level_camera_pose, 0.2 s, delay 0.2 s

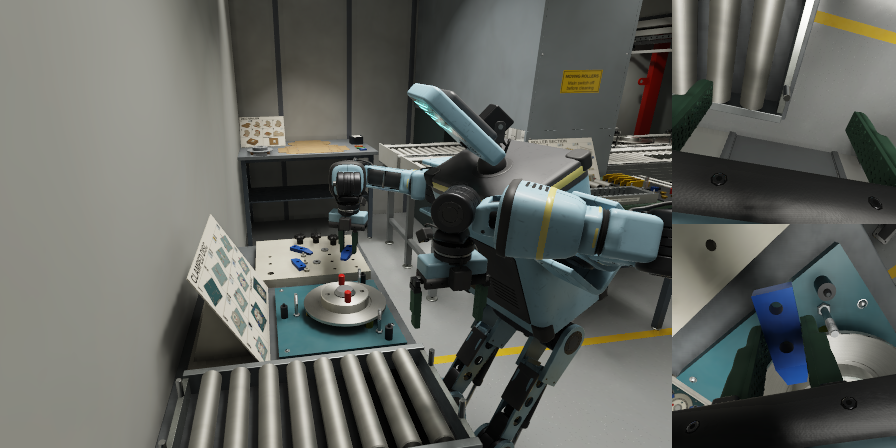R 32 512 1188, -1 100 1, 96 1 -30, 28. L 200 423 663, 1 100 0, 98 0 18, 110. Base. Camera 622, 0 34 94, 100 1 0
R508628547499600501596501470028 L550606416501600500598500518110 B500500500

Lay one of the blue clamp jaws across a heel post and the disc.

R517631538500600500594500465014
